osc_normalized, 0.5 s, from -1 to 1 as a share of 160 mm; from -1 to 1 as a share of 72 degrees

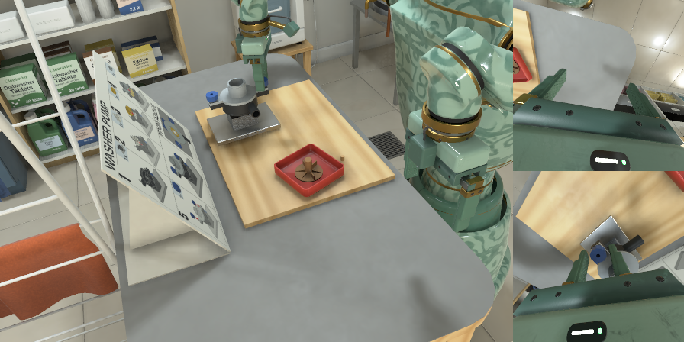R 494 -152 123, 0 0 -100, 46 89 0, 38. L 392 365 169, 0 0 -100, 0 100 0, 110. Base. Camera 736 750 658, -16 -74 -66, -94 31 -11

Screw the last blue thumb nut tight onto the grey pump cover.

[0.000, 0.002, -0.001, 0.000, 0.000, 0.003, 1.00, 0.000, 0.000, 0.000, 0.000, 0.000, 0.000, -1.00, 0.000, 0.000, 0.000]
